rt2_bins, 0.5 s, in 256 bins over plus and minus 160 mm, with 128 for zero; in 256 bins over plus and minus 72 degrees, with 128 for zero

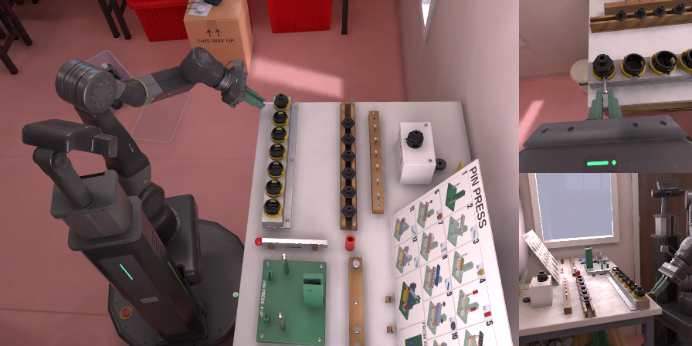R 261 -401 47, -16 -69 -71, -97 22 0, 9. Base. Camera -758 -384 1155, 57 1 -82, -13 -99 -11

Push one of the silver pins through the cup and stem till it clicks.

0 124 112 130 128 128 128 254 128 128 128
